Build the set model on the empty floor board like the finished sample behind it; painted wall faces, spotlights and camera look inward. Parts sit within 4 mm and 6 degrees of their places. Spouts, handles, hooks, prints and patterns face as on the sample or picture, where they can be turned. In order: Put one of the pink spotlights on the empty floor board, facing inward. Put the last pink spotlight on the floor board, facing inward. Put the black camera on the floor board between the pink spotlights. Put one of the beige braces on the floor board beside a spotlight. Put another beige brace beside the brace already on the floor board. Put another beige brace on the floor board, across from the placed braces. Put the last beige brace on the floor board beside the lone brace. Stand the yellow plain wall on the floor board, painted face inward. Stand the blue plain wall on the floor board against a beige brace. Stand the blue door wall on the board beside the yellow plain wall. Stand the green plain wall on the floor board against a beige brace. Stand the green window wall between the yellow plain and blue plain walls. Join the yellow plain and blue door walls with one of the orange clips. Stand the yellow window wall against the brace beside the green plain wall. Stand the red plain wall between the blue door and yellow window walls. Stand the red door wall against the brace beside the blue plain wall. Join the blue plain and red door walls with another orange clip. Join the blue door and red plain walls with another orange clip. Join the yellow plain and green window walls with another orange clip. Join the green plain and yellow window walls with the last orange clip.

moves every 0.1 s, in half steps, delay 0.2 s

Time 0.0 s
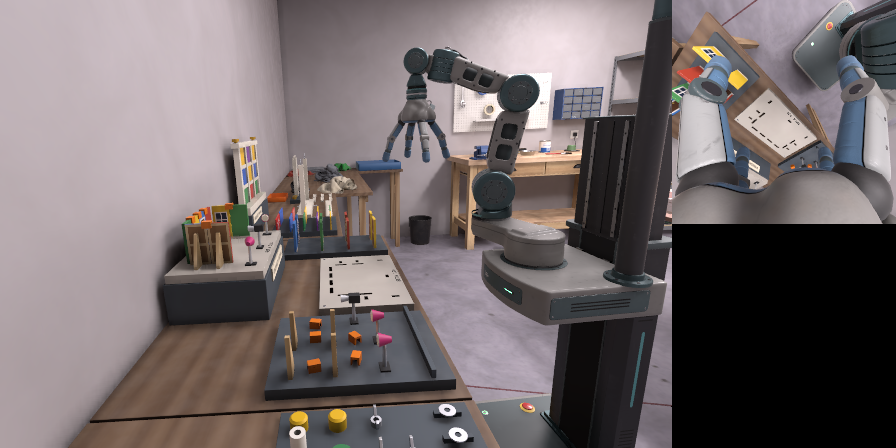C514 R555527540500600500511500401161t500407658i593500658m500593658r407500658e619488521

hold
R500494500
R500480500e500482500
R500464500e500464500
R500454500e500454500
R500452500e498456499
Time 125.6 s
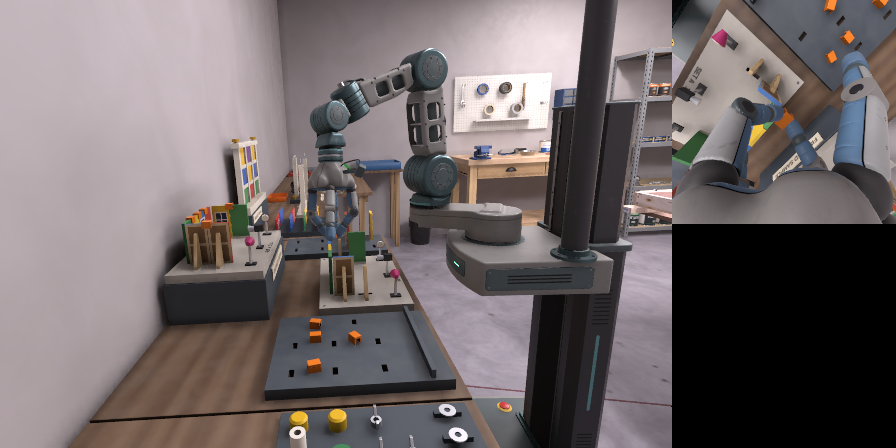C514 R490563472499599483400499501009t500487656i598500656m500514657r403500656e552472508

R488530590501494498500
R491546571502496501500
R495548540502498501500
R498540513
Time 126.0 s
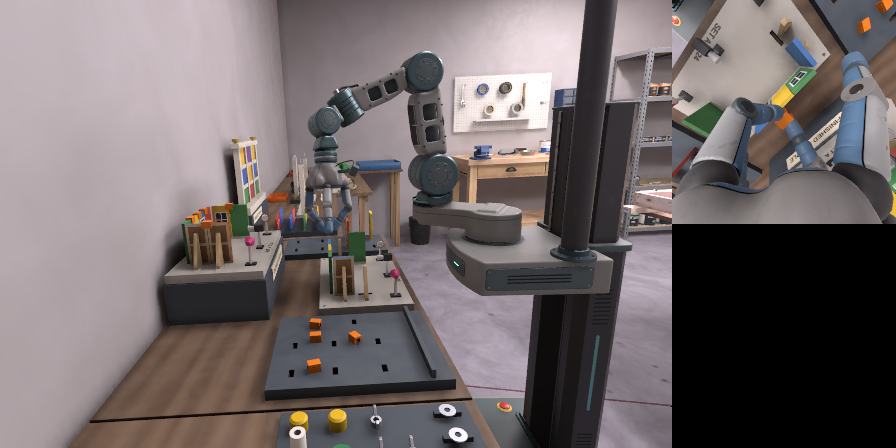C514 R488567489501599483400500497009t500487656i598500656m500514657r403500656e552473513

R499524502t500524484m500460468
hold
hold
hold
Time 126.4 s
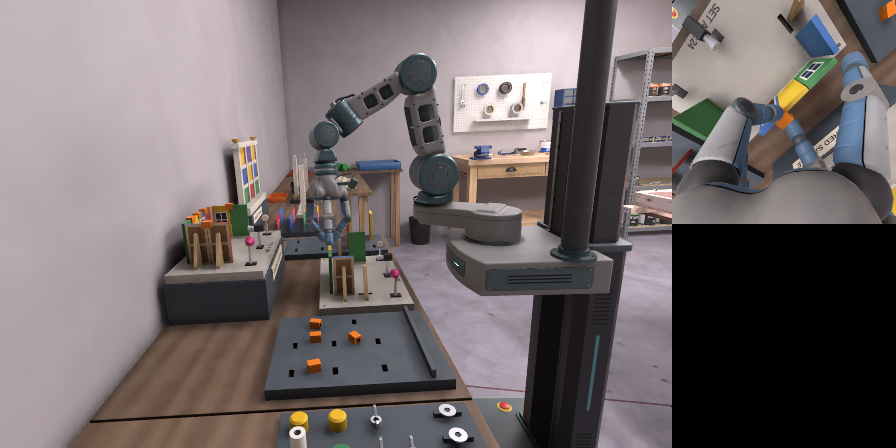C514 R487574493500599484400500496009t500486656i598500656m500514657r403500656e548473514

hold
R501502498
R501504498501502503500
R501508498499502504500
R503510499
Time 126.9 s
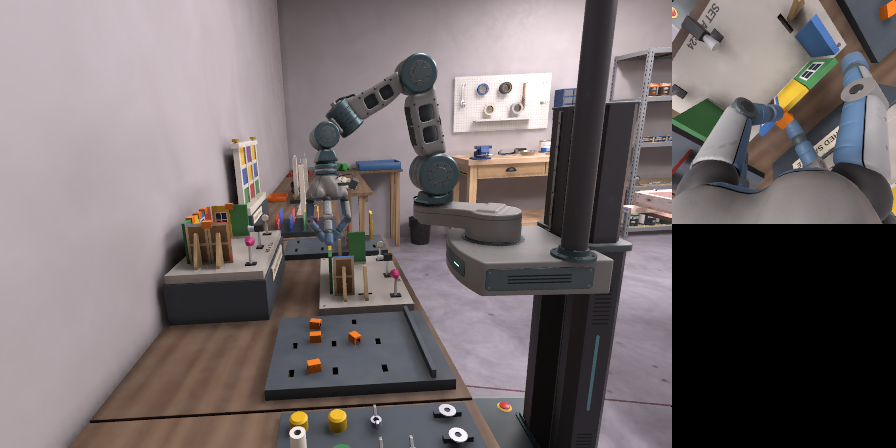C514 R487574493499599484400499497009t500486656i598500656m500514657r403500656e549473514

R500510500
R500510500
R500512500
R500512500
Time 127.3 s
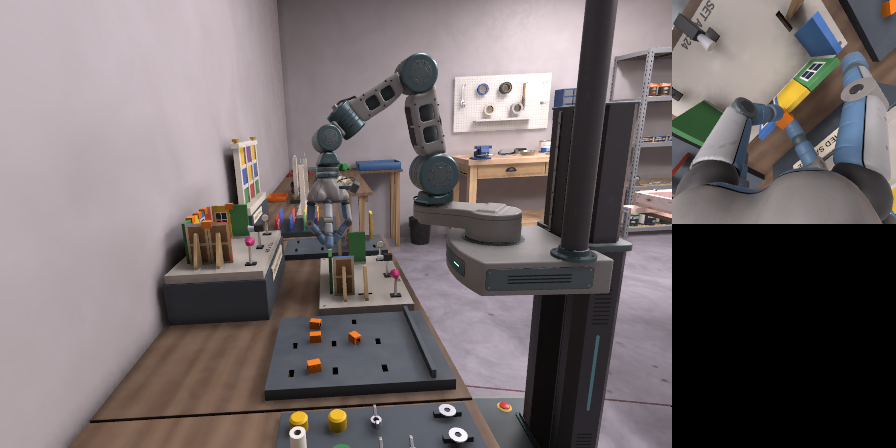C514 R487576493498599483400498497009t500486656i598500656m500514657r403500656e549473514

R500514500
R500516500
R500516500
R500516500
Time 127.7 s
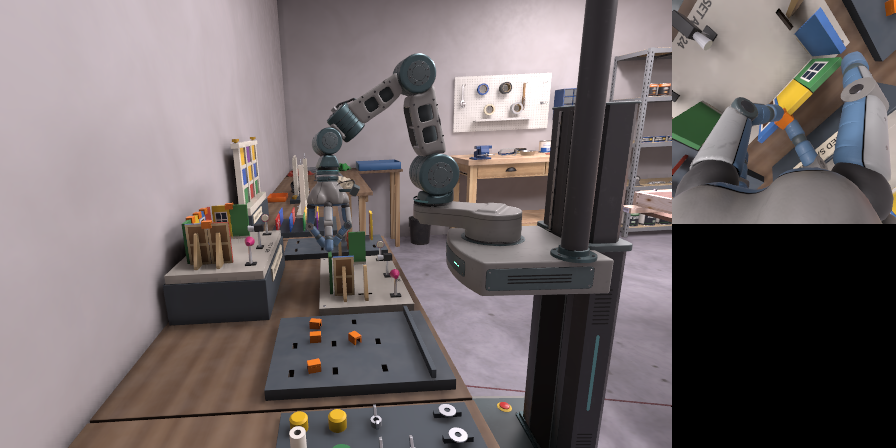C514 R487578493498599483400497497009t500486656i598500656m500514657r403500656e547474514

R503520499
R500500500t500525484m500462470
hold
hold
